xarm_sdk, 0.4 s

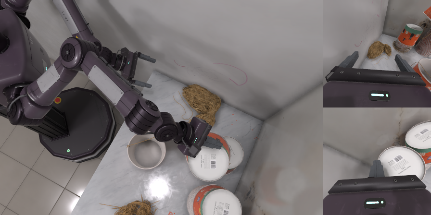R 649 -538 435, 74 -39 -56, -66 -61 -44, 0. L 540 -147 244, 82 -40 -41, -43 -90 3, 110. Camera 439 -617 1262, 9 29 -95, 95 -30 0
right.set_servo_cartesian([649.4, -538.5, 435.5, -141.4, -44.7, -76.4])
right.set_gripper_position(0)
left.set_servo_cartesian([539.5, -146.8, 243.9, 176.0, -65.7, -22.0])
left.set_gripper_position(850)

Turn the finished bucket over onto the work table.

right.set_servo_cartesian([599.3, -559.4, 413.2, -131.1, -35.4, -93.8])
left.set_servo_cartesian([539.5, -146.7, 243.9, 176.0, -65.7, -21.9])
